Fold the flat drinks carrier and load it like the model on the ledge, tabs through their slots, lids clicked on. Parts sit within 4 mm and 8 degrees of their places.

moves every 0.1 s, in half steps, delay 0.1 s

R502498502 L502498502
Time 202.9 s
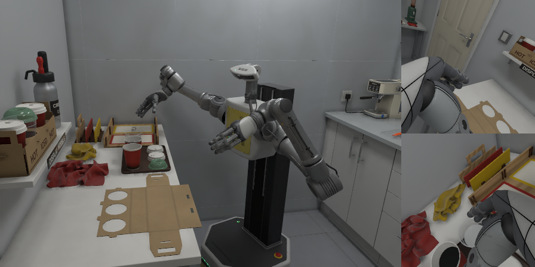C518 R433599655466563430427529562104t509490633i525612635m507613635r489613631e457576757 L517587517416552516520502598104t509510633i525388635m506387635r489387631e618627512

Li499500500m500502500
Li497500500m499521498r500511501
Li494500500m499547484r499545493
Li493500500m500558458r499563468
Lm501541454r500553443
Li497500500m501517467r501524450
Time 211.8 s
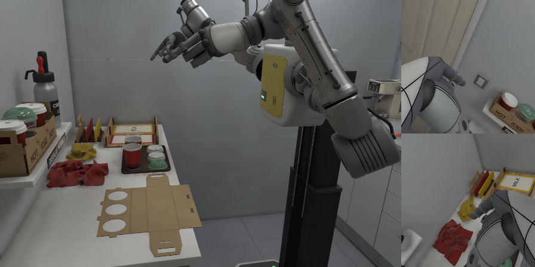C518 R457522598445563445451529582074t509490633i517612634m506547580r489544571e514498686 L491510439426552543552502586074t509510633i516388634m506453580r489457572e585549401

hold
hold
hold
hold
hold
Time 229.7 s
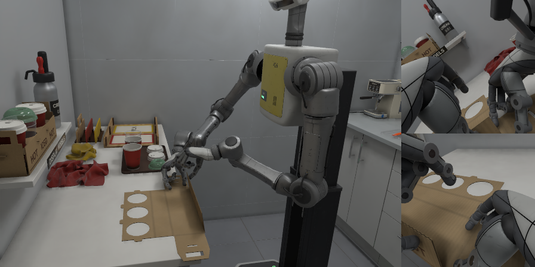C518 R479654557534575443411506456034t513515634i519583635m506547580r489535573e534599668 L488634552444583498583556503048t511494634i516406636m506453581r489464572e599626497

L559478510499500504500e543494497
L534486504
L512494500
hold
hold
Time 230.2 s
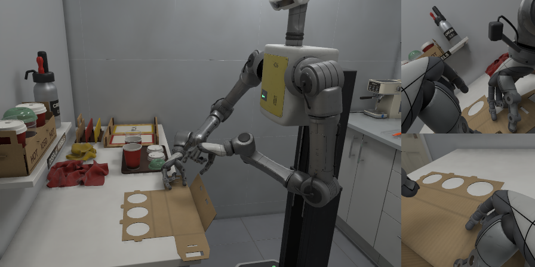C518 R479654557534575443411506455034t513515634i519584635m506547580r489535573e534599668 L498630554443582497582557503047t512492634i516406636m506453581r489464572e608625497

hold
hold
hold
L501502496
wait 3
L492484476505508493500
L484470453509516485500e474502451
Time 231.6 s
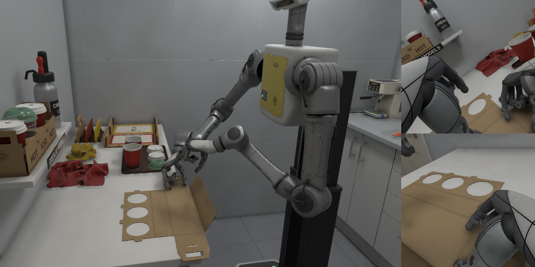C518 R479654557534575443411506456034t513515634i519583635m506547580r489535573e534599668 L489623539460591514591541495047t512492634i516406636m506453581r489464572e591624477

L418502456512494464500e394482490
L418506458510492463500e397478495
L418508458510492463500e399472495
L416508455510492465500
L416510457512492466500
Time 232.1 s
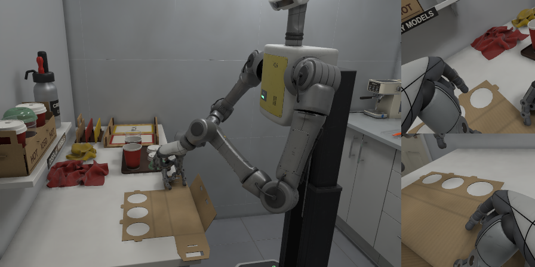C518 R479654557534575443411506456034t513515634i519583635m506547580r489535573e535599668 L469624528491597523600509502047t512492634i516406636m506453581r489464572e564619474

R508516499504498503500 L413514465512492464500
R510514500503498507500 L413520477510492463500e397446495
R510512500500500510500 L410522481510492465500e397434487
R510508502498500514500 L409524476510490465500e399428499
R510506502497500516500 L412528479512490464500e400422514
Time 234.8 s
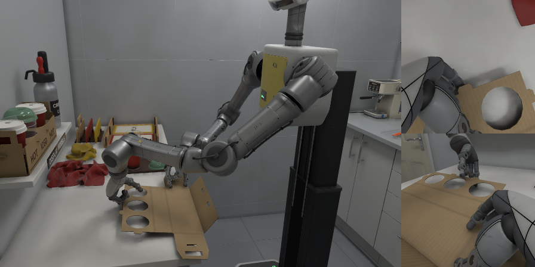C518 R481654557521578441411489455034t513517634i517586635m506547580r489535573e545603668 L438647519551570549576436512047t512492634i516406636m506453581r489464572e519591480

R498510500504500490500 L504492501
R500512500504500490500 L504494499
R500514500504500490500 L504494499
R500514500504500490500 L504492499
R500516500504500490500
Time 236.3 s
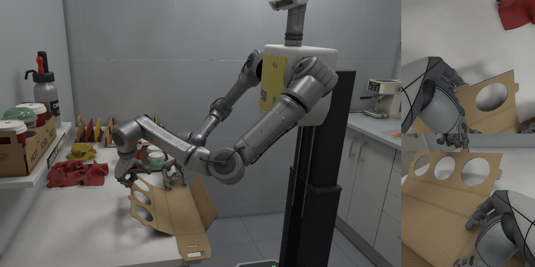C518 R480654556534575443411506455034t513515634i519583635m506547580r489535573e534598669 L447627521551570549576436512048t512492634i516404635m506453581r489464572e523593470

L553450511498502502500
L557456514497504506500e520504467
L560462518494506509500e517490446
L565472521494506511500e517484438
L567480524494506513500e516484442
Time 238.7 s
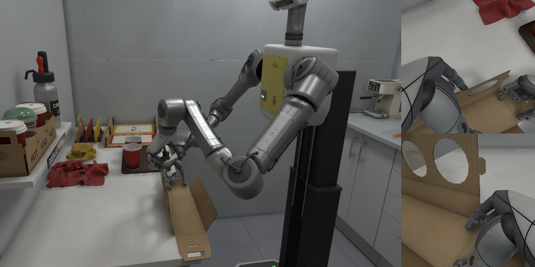C518 R479654556534575443411507455034t513514634i519583635m506547580r489535573e534598669 L475614529540583539587452514048t512492634i516404635m506453581r489464572e534594454

L573510514488504522500
L567516511486504522500
L561524510484506522500
L555528509484506522500
L550532506484506522500
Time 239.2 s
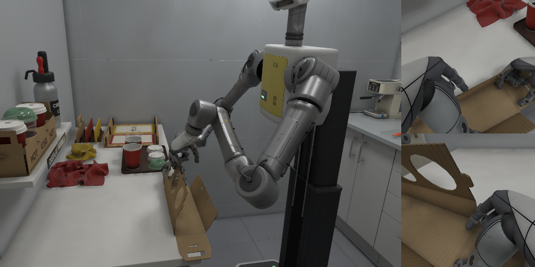C518 R480654557534575443411506455034t513516634i519584635m506547580r489535573e534598669 L491618532522594526595474515048t512492634i517403635m506453581r489464572e543600452

L544536503486508522500
L540540503486510520500
L536544502486510520500
L531546499484510520500e531508487
L525548496486512520500e529502483
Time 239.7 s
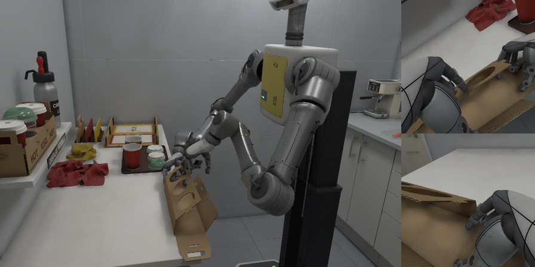C518 R480654557534575443411506455034t513516634i519584635m506547580r489535573e534598669 L501627533503599513599496509048t512492634i517403635m506453581r489464572e553605450

L521550493486512520500e530502479
L515552492488514520500e530502479
L510552491491514519500e528498476
L508552491493514517500e528496476
L504552490493512515500e524494480
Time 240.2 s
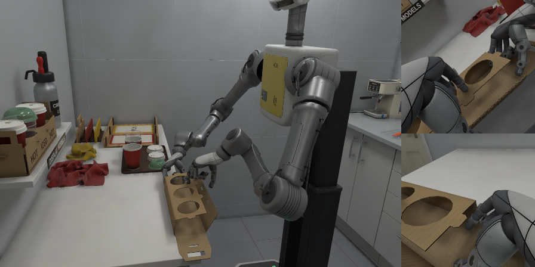C518 R480654557534575443411506455034t513515634i519584635m506547580r489535573e534598669 L504639531485599504599515497047t512492634i517404635m506453581r489464572e560605445

L501538492496512510500
L499510494499512504500
L495488493500510500500
L495482495500508500500
L497486495500506500500
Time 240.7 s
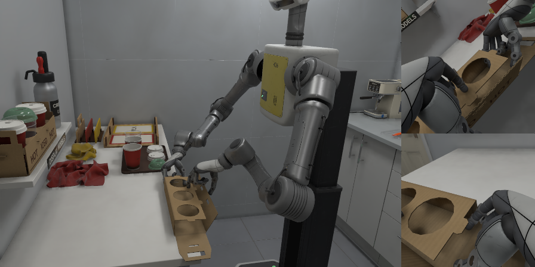C518 R480654556534575443411506455034t513515634i519583635m506547580r489535573e534598668 L504643530479598503597521486047t512492634i516404635m506453581r489464572e563602440

L498492498
hold
hold
hold
L499502496498512500500
L497502491498524500500
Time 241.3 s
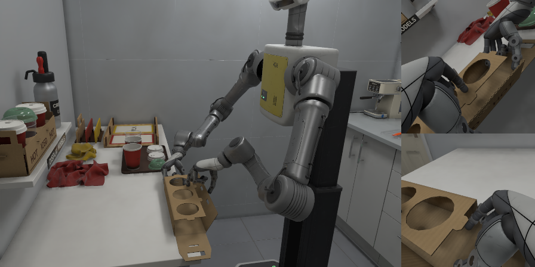C518 R480654556534575443411506455034t513515634i519583635m506547580r489535573e533598668 L504641529479598504596521485047t512492634i516405635m506453581r489464572e562601438

L498502488496530499500
L496502485496534501500e479446454
L496502485496538501500
L494502485498538502500
L494502487498538500500
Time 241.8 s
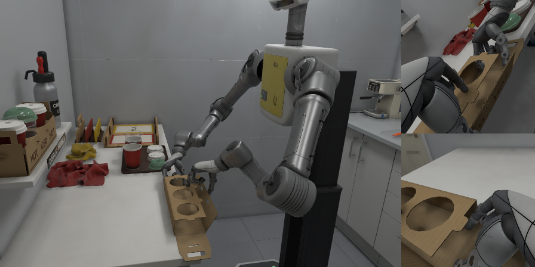C518 R480654556534575443411506455034t513515634i519583635m506547580r489535573e533598668 L503642526479598505588521458047t512492634i516405635m506453581r489464572e558590428

L494500489498536500500
L494500489498534500500
L491502490500532500500
L491502490500530500500
L491502492498528500500
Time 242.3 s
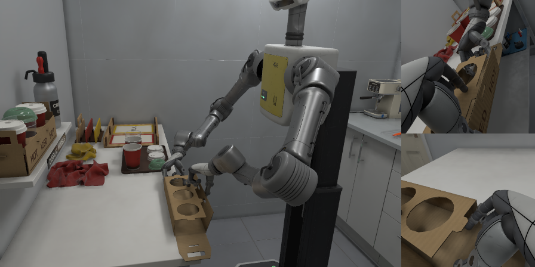C518 R480654556534575443411506455034t513515634i519583635m506547580r489535573e534598669 L501642524480598509572521434047t512492634i516404635m506453581r489464572e554577420

L493502493498524500500
L495502495500518500500
L498502498500504500500e490490498
L504500503500490500500
L507500507500476498500
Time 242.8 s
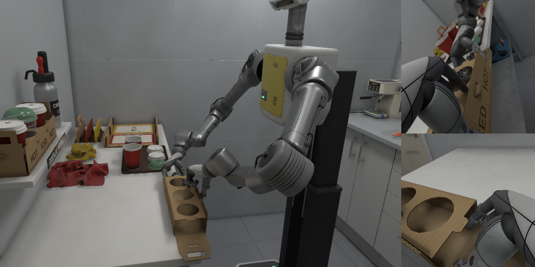C518 R480654556534575443411506455034t513515634i519583635m506547580r489535573e534598669 L500643522482598513558521421047t512492634i516404635m506453581r489464572e550570418

L509500510500470498500
L507500509500472498500
L505500507500480500500
L504502503500488500500
hold
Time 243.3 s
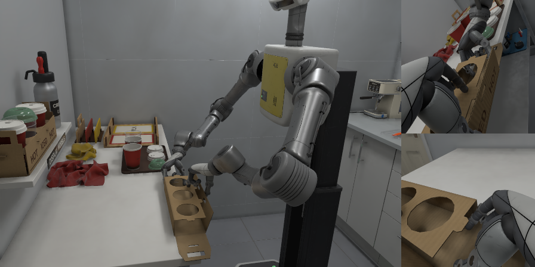C518 R480654556534575443411506455034t513515634i519584635m506547580r489535573e534598669 L501642524481598510574521436047t512493634i516405635m506453581r489464572e554578421

hold
hold
L502500502500490500500
L503498505500484500500
L500498502500498500500
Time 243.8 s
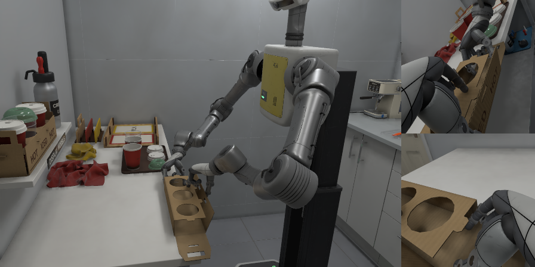C518 R480654556534575443411506455034t513515634i519583635m506547580r489535573e534598669 L502642524480598509577521440047t512492634i516405635m506453581r489464572e556581422

L495498495498516500500
L491500490498526500500
L491502490498530500500e475452482
L493502493500530502500e474454485
L493502493500526502500e478458486
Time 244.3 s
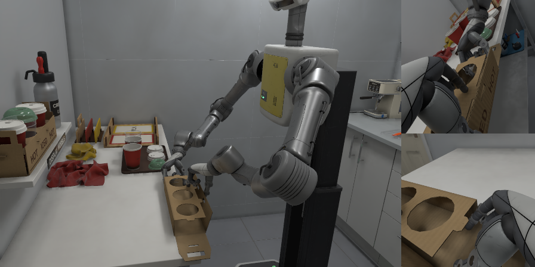C518 R480654556534575443411506455034t513515634i519583635m506547580r489535573e534598669 L501642524481598510569521431047t512492634i516405635m506453581r489464572e553576420

L493500493500522500500e481468493
L495500495498516500500
L498502498498504500500
L502502502500490498500
L507502507500478498500
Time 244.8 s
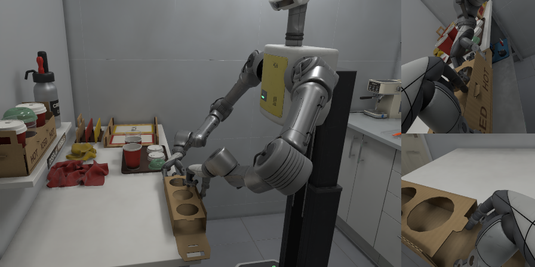C518 R480654556534575443411506455034t513515634i519583635m506547580r489535573e534598669 L499642522482597513557521420046t512492634i516405635m506453581r489464572e549569418

L509500510500470498500
L509502508500472498500
L507502507500478500500
L504502503500488500500
hold
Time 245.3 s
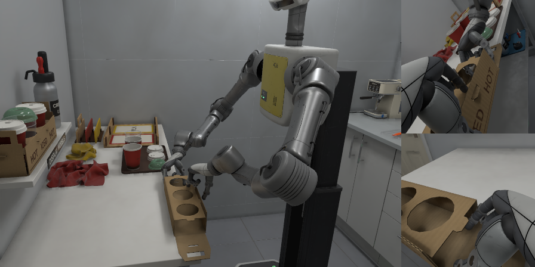C518 R480654556534575443411506455034t513515634i519584635m506547580r489535573e534598669 L501642524481598510573521435047t512492634i516405635m506453581r489464572e554578421

L500500500
hold
L500496500
L500472500
L498444502500498500500
L481436505504490503500e478478498
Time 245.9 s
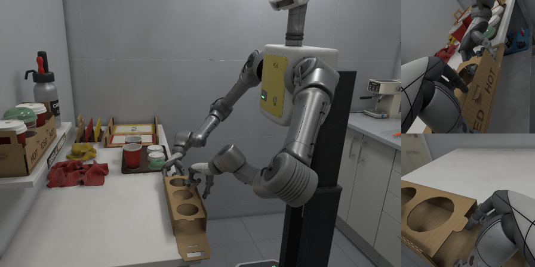C518 R480654556534575443411506455034t513515634i519583635m506547580r489535573e534598669 L501640524480598510574521436046t512492634i516406636m506453581r489464572e554578421

L460446509505480507500e478500512
L445466513507472509500e483526528
L438480516508468512500e488544536
L435488515510466514500e489552543
L435490515510466514500e488554549
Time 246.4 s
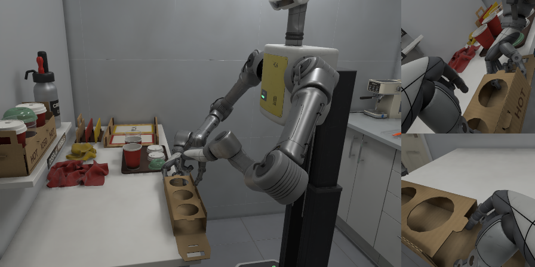C518 R480654556534575443411506455034t513515634i519583635m506547580r489535573e534598668 L490628526473596510583528452046t512492634i516406636m506453581r489464572e550579425

L435490515510466514500e487550553
L438490516508468514500
L451494512506474511500
L466496508505482507500
L481498505503490505500
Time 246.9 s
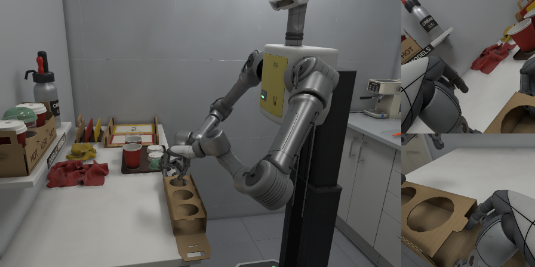C518 R480654556534575443411506455034t513515634i519583635m506547580r489535573e534598668 L475626530461592509589539477046t512492634i516406636m506453581r489464572e546591437

hold
hold
hold
L490526496
L481552495e505510507
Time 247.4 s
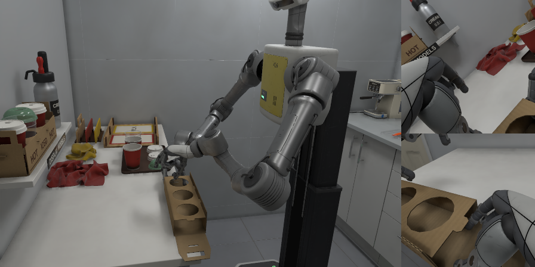C518 R480654556534575443411506455034t513515634i519583635m506547580r489535573e534598668 L471625531459591508589542484046t512492634i516406636m506453581r489464572e546593440

L483556495e507512509
R504514503 L492542499e507510507
R500496512 L498522500
R492472523
R478444537
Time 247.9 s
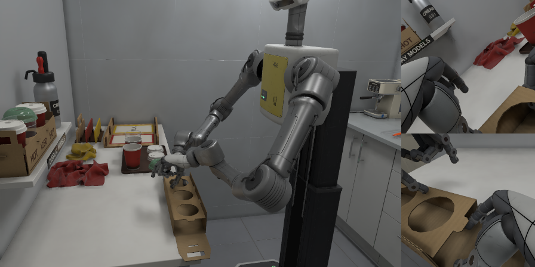C518 R480654557534575444411507455034t513515634i518585635m506547580r489535573e533597669 L469635530459591508589542483045t512490634i516406636m506453581r489464572e547595441

R472428546502500502500
R489442543504502515500 L500510500
R511466532505502529500
R525488520508504538500
R530500513507504540500
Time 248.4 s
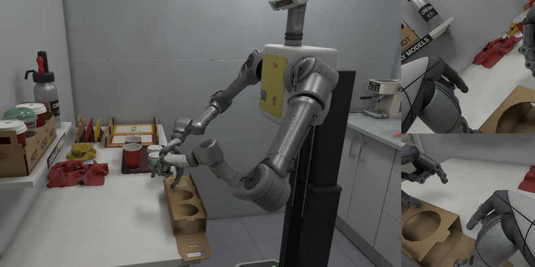C518 R476642567528579445410502456035t513516634i517586635m506547580r489535573e536590678 L468635530460591508590541483045t512491634i516406636m506453581r489464572e547595441

R533508510508504538500
R533510508507504540500
R533512508507506540500
R535512508507506540500
R535512508507506540500
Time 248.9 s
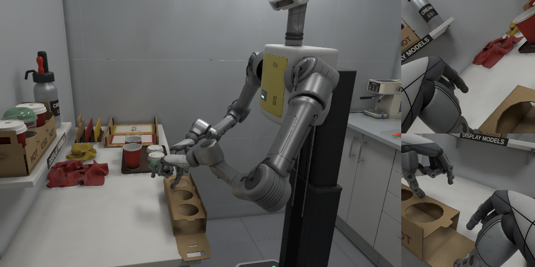C518 R482642571494587451414471459035t513516634i517586635m506547580r489535573e562603674 L468635530460591508590541483045t512490634i516406636m506453581r489464572e547595441

R533512508507504540500
R533512508507504540500
R533514508507506540500
R533518508507506540500
R529526509508506538500
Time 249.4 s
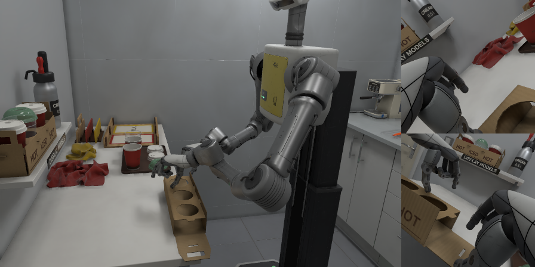C518 R489645574462582458427445459035t513516634i517586635m506547580r489535573e593611660 L468635530460591508590541483045t512490634i516406636m506453581r489464572e547595441

R507552505505504531500
R484574501499504520500
R462558496498502510500
R455522492
R466482496
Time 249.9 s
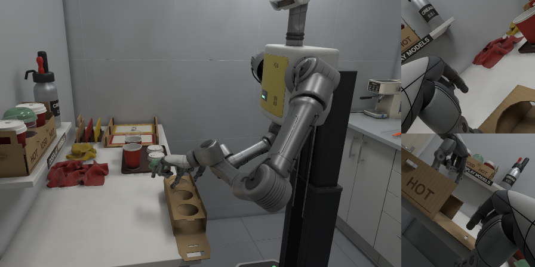C518 R489656575443572462439431460035t513516634i517586635m506547580r489535573e608617635 L469635530460591508590541483044t512490634i516406636m506453581r489464572e547595441

R486454502500500498500
R495428503503500494500
R492414499505498493500
R490410486506498491500
R493414470506498491500
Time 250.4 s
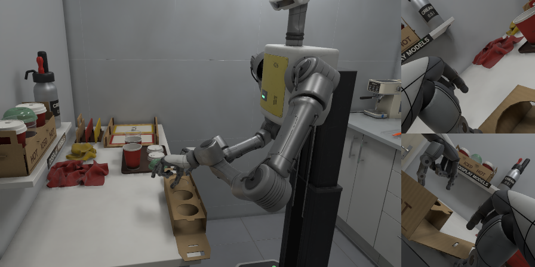C518 R483644574445575463438434458035t513515634i517586635m506547580r489535573e599616647 L469635530460591508590541483044t512490634i516406636m506453581r489464572e547595441

R502428452506496491500e420494543
R508446441505496493500e428504516
R510464439505498495500
R512476443
R510486453500498498500
